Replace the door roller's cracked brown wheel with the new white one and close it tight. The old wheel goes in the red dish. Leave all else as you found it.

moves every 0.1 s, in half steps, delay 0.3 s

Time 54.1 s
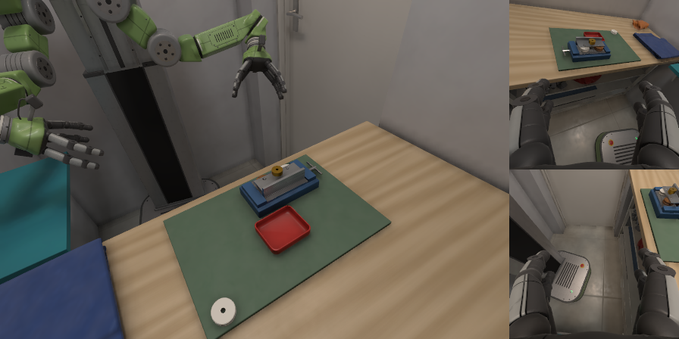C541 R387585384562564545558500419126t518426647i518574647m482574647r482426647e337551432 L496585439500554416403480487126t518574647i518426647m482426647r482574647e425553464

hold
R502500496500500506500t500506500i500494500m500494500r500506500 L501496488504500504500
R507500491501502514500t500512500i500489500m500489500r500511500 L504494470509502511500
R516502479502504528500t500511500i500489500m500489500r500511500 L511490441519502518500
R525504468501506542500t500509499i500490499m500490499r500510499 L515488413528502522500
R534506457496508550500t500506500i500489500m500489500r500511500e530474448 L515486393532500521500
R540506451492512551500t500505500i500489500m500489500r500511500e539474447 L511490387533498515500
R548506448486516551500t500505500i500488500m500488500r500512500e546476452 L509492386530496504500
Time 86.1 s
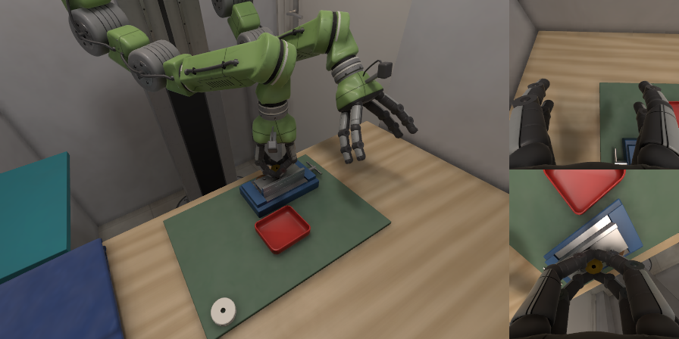C541 R504602368500600500400500496000t519495645i518507646m482505645r482493646e437548406 L558582360535571438413500451126t518574647i518426647m482426647r482574647e496559461

R498498500500494500500t499505498i500489495m500492496r500510495
Rt499504498i500491496m500494497r500508496e498486500
hold
hold
R498498502500498500500t499504498e500492498 Le502502498
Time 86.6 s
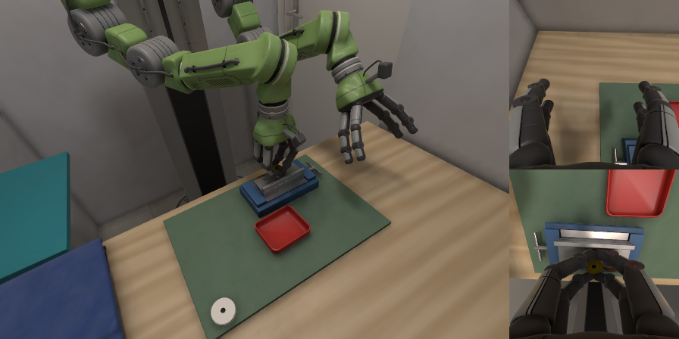C541 R504602368500600500418500443000t519495645i518507646m482505646r482493646e437546407 L558582360535571438413500451126t518574647i518426647m482426647r482574647e496559461

R498496502500502500500t499502499i500494497m500496498r500505498
R498490502500540498500t499494501i500503500m500506500r500497500
R498484502500582498500t499484501i500514500m500516501r500486501
R498484500500606500500t499478501i500521501m500523501r500479501
R498490500498610500500t500481500i500520500m500520500r500479500
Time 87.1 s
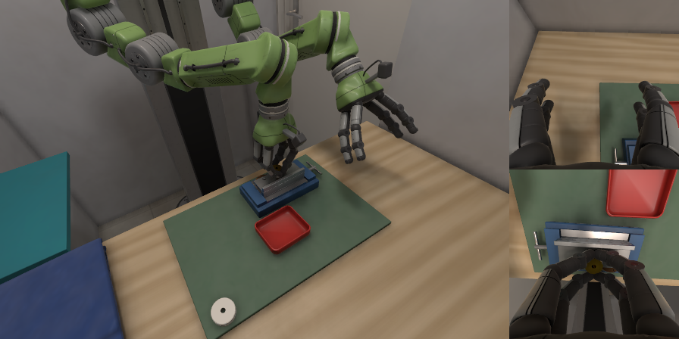C541 R504602368500600500418500443000t519495645i518507646m482505646r482493646e437544407 L558582360535571438413500451126t518574647i518426647m482426647r482574647e496559461

R496498498496612502500t500491500i500511500m500511500r500489500
R494500498494612501500t500498500i500503500m500503500r500497500
R492500497494612503500t500501500
R492498499496612504500
R492498501496612506500
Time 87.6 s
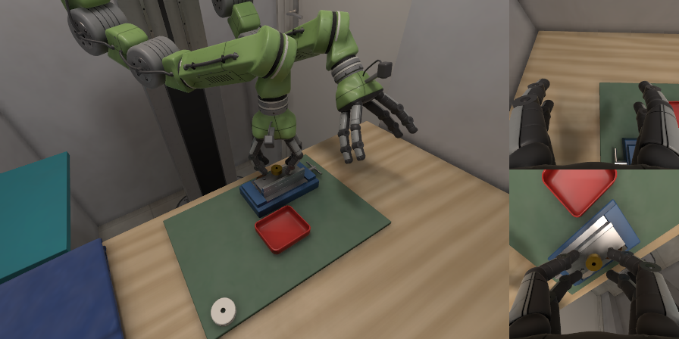C541 R504599368500600498403500525042t518471647i518528647m482528646r482471647e437546407 L558582360535571438413500451126t518574647i518426647m482426647r482574647e496559461

R492498503498612506500
R491498507500612506500
R493496507500612506500
R495498510501610506500
R497498510501612506500
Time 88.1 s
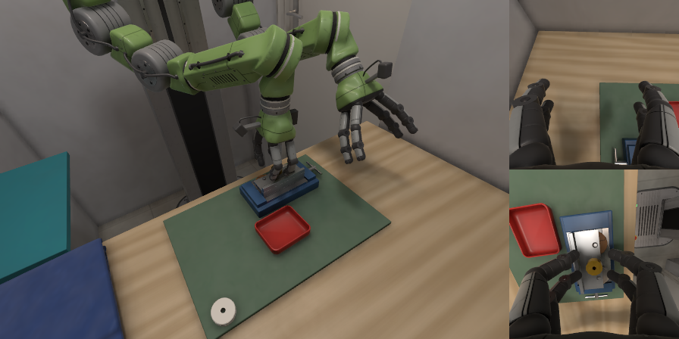C541 R502599367493600498467500595041t518471647i518528647m482528647r482472647e440548406 L558582360535571438413500451126t518574647i518426647m482426647r482574647e496559461

R499498512503612506500
R501496512505612506500
R503496512506610504500
R507496511506610502500
R507502507504612500500
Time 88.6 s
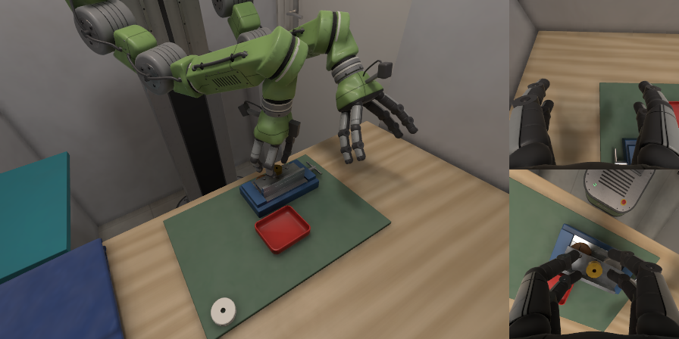C541 R502599370490599508561500579040t518471647i518528647m482528647r482472647e442549404 L558582360535571438413500451126t518574647i518426647m482426647r482574647e496559461

R510506503502604500500
R506508502500568500500
R502508500t500503500i500497500m500497500r500503500
R498506502500500498500t500508500i500491500m500492500r500509500
R496502502500488498500t500512500i500488500m500488500r500512500
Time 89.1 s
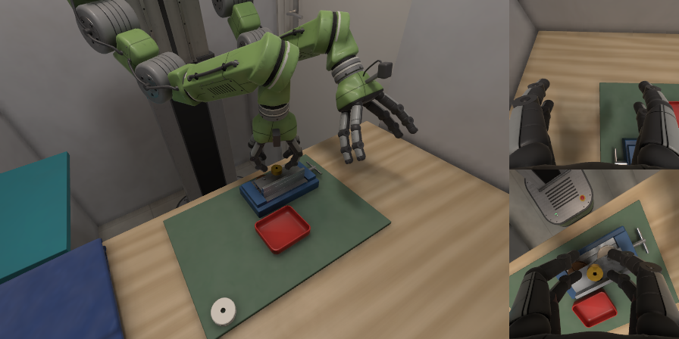C541 R504600372501598517600500495040t518471647i518528647m482528647r482472647e440554402 L558582360535571438413500451126t518574647i518426647m482426647r482574647e496559461

R494500501500484500500t500502499i500496499m500496499r500504499
R494498501500484500500t500506498i500491497m500491497r500509497
R496498502500482500500t500507497i500488495m500487495r500513495
R496498500500478500500
R492498499500458500500r500512496
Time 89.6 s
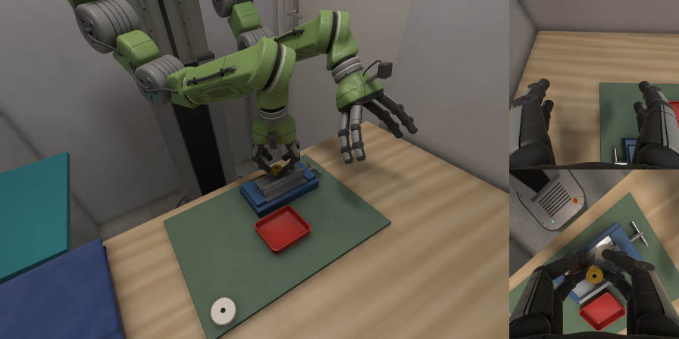C541 R504601372502598517599500489022t518481646i518519647m482521647r482480647e440555403 L558582360535571438413500451126t518574647i518426647m482426647r482574647e496559461

R490498499500434500500
R488498497498410500500
R486498495498394500500
R487498493500384500500i500500501
R489498491500382500500
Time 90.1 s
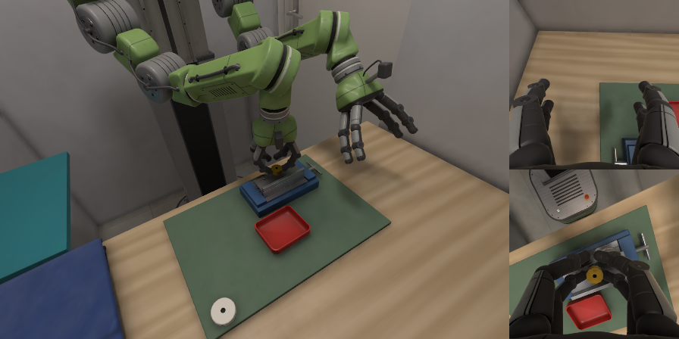C541 R503601372497598517598500521004t518488644i518507642m482520646r482481646e441553402 L558582360535571438413500451126t518574647i518426647m482426647r482574647e496559461

R491498487500380500500
R493498487500378500500
R495498486500378500500
R499498486498378500500i500500499
R503498488498378500500
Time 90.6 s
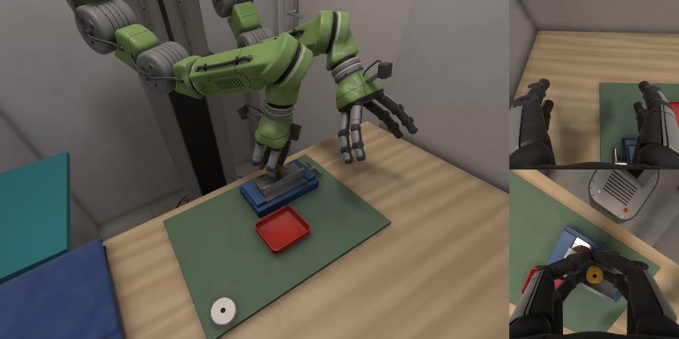C541 R500601369484599506536500593003t518488643i518507643m482520646r482481646e443548403 L558582360535571438413500451126t518574647i518426647m482426647r482574647e496559461

R505498490500378500500
R507498491500378500500
R511498493500380498500
R512500497500380498500
R512498499500380500500
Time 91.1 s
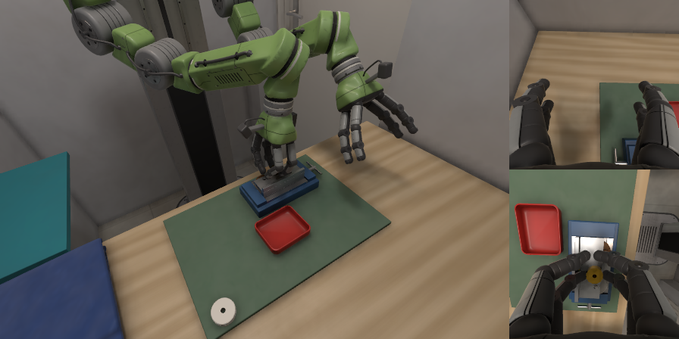C541 R501601365487598489435500576003t518488643i518507642m482520646r482481646e441547407 L558582360535571438413500451126t518574647i518426647m482426647r482574647e496559461

R512498501498382500500
R510498505500384500500
R507500507500392500500
R507498507500402498500
R505500508500416498500
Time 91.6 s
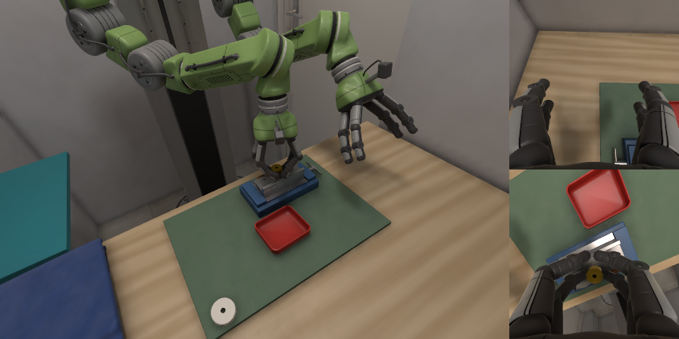C541 R505601364503598483402500481003t518488643i518507642m482519646r482481646e435549410 L558582360535571438413500451126t518574647i518426647m482426647r482574647e496559461

R503498508500432500500
R500496506500452500500
R500494504500468500500
R498492504500482500500
R498488502500488500500
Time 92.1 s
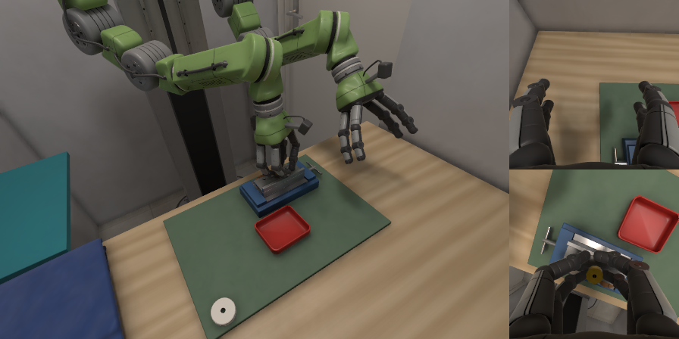C541 R507601366515598491447500415003t518488643i518507642m482519646r482481646e432549410 L558582360535571438413500451126t518574647i518426647m482426647r482574647e496559461

R498488502
R498490500
hold
hold
R498498502
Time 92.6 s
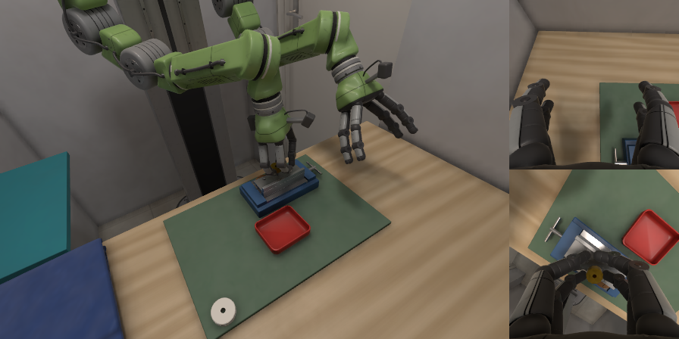C541 R508599366516598493463500407003t518488643i518507642m482519646r482481646e432548409 L558582360535571438413500451126t518574647i518426647m482426647r482574647e496559461

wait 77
Lt500502499i500498499m500498499r500502499
Lt500509496i500491496m500491496r500509496
Lt500518488i500481489m500481489r500519489
Lt500523484i500476485m500476485r500524485
Lt500519485i500480486m500480486r500520486
hold
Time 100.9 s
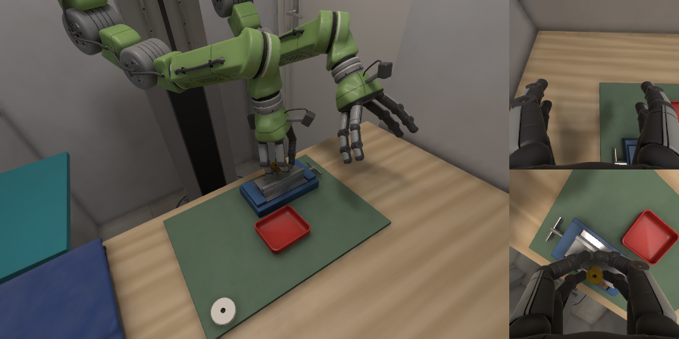C541 R508598366516598493462500407003t518488643i518507642m482519646r482481646e432547409 L558582360535571438413500451126t518580644i518421644m482421644r482579644e496559461

Lt500503496
hold
hold
hold
R498486502
R496474500
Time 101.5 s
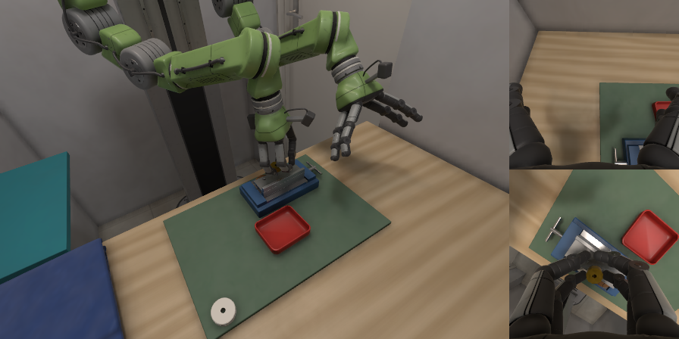C541 R508598366516598493462500407003t518488643i518507642m482519646r482481646e432547409 L558582360535571438413500451126t518601627i518398629m482398629r482602629e496559461

R488470495500504500500
R473474484500508500500 L494498501
R450484470500514500500 L480502502
R429492456500518500500 L458508503t500497503i500503502m500503502r500497502
R414502447500520500500 L427516504t500491507i500509505m500509505r500491505
R410510444500522500500 L401524506t500488510i500513508m500513508r500488508
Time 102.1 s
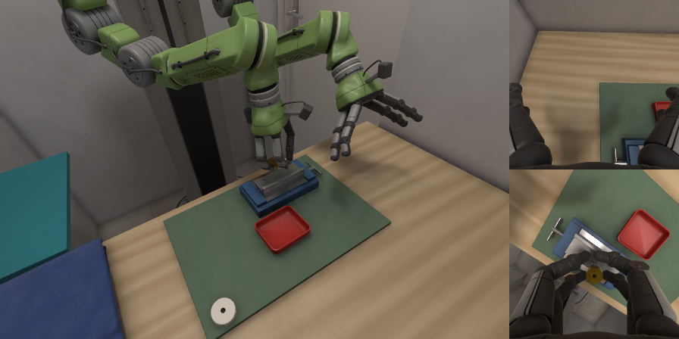C541 R505594365516598493460500408003t518488643i518507642m482519646r482481646e431546409 L558582360535571438413500451126t518601627i518398629m482398629r482602629e496559461

R410518444500522500500 L389526507t500488509i500512507m500512507r500488507
R412524445500522502500 L387526507t500489508i500511507m500511507r500489507
R414534447500524502500 L387528507t500490507i500511508m500511508
R420540449498524502500 L389528507t500497502i500504503m500504503r500495503
R431548456498520502500 L397526507t500498501i500505503m500505503r500496503
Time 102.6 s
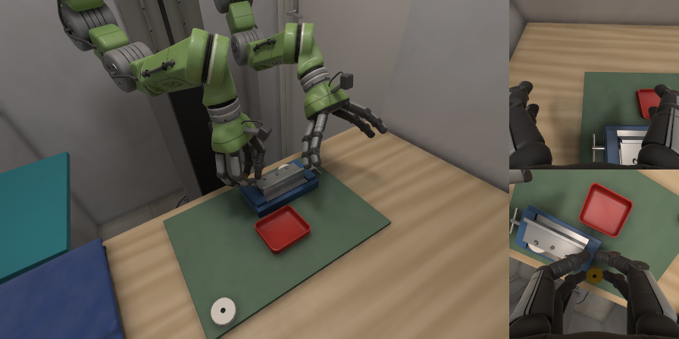C541 R485595352515598491444501417003t518488643i518507642m482519646r482481646e420549409 L539587361535571439413501451126t518589637i518410636m482410636r482591636e490561469

R445550465500518500500 L407522506500500500500t500498501i500503502m500503502r500496503
R464550479500514500500 L431516504
R479548490498512500500 L455512504500500502500t500499500i500504502m500504502r500496502
R492540497 L480506504t500491503i500517506m500517506r500484506
R498528500 Lt500501500i500503501m500503501r500498501
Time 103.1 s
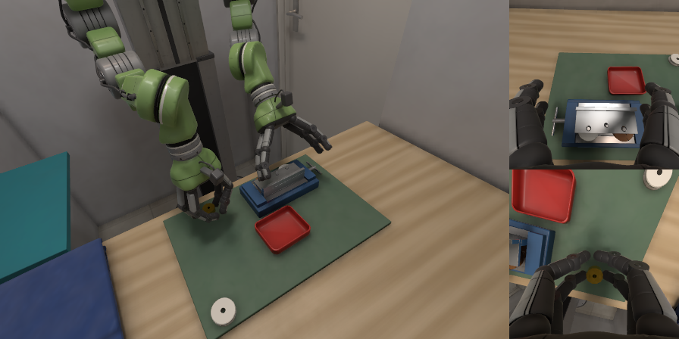C541 R466606339513598488430501429003t518488643i518507642m482519646r482481646e414553409 L512594362536570439413501451126t518581642i518419643m482419643r482582642e487562477

R500514502 L500498502t500494503i500510503m500510503r500489504
Re502486498 Lt500504499i500491496m500491496r500507497
R500500502500500500500 Li500492497m500492497
R500498502
hold
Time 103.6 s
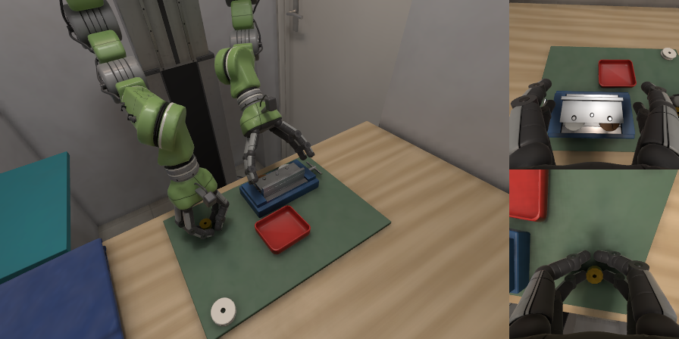C541 R464615337512598487426500433003t518488643i518507642m482519646r482481646e413556410 L506595362535571439413500451126t518577645i518429647m482429647r482573646e487562477

hold
hold
R500498502
R502498502 L500500502
L502500502
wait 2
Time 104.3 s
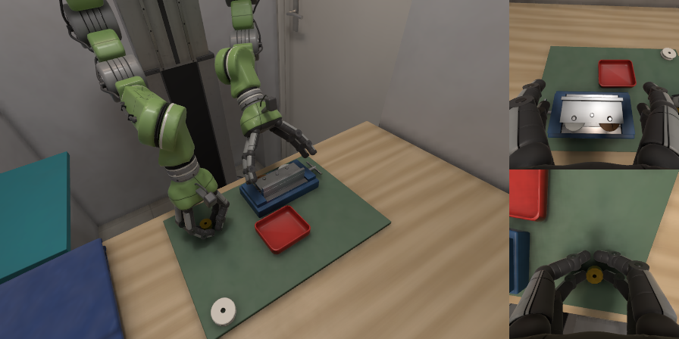C541 R464615338512598487426500433003t518488643i518507642m482519646r482481646e413555410 L506595362535571439413500451126t518579644i518421644m482421644r482579644e487562477

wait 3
Ri500501501
Rt500495501i500506502m500494498r500506498
Rt500487503i500517504m500504500r500495500
Rt500482503i500522504m500512501r500488501
Rt500485502i500519503m500513501r500487501
Ri500511501r500490500
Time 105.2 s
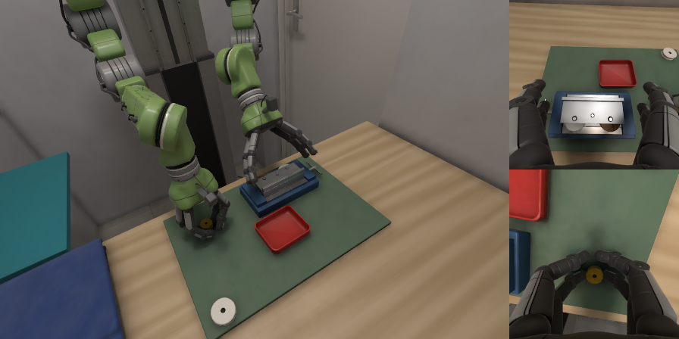C541 R464615338512598487426500433009t518485644i518510643m482520646r482481646e413555410 L507595362535571439413500451126t518579644i518421644m482421644r482579644e487562477

Rm500504500r500496500
hold
hold
hold
L502510500
L504522500
